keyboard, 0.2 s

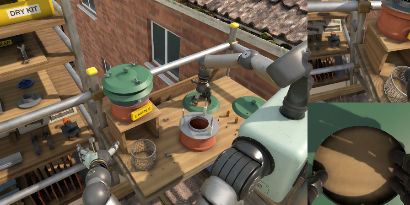R 278 1019 1255, -1 100 0, 71 1 71, 94, tips 0 -54 146, 23 53 148, 0 58 147, -23 54 147. L -247 748 638, -23 40 89, 97 0 25, 126, tips 0 76 145, 23 -74 147, 0 -74 147, -23 -74 147. Base. Camera 1052, -2 63 77, 100 4 0

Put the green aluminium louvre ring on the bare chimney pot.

R> r11 z18 thumb 0 -2 -1 index 0 2 -1 ring 0 1 -1
